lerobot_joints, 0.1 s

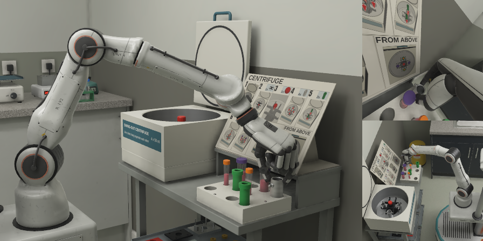R joints 31 18 95 -29 36 36, 643 -363 103, 14 9 -99, 50 -87 -1, 16, tips 22 39 176, 22 92 178, 9 62 98, -14 57 88, -30 56 79. Torso joints 345. Base. Camera -341 -1316 531, 55 81 -19, 83 -56 0
{"j1.pos": 31.2, "j2.pos": 18.5, "j3.pos": 95.3, "j4.pos": -28.9, "j5.pos": 36.3, "j6.pos": 36.3, "grip.pos": 12, "thumb_x.pos": 22.0, "thumb_y.pos": 39.4, "thumb_z.pos": 176.1, "index_x.pos": 21.6, "index_y.pos": 92.4, "index_z.pos": 177.7, "middle_x.pos": 9.1, "middle_y.pos": 61.9, "middle_z.pos": 98.5, "ring_x.pos": -13.6, "ring_y.pos": 57.1, "ring_z.pos": 88.1, "little_x.pos": -29.7, "little_y.pos": 56.5, "little_z.pos": 79.0, "t1.pos": 344.5, "forward.pos": 0.0, "left.pos": 0.0, "turn_left.pos": 0.0}

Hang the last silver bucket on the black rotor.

{"j1.pos": 31.2, "j2.pos": 18.2, "j3.pos": 95.0, "j4.pos": -28.8, "j5.pos": 36.8, "j6.pos": 35.9, "grip.pos": 1, "thumb_x.pos": 22.6, "thumb_y.pos": 49.9, "thumb_z.pos": 173.5, "index_x.pos": 23.0, "index_y.pos": 81.3, "index_z.pos": 174.8, "middle_x.pos": 9.1, "middle_y.pos": 61.8, "middle_z.pos": 94.6, "ring_x.pos": -14.2, "ring_y.pos": 57.6, "ring_z.pos": 84.1, "little_x.pos": -29.2, "little_y.pos": 57.2, "little_z.pos": 76.2, "t1.pos": 344.6, "forward.pos": -0.1, "left.pos": 0.0, "turn_left.pos": 0.0}
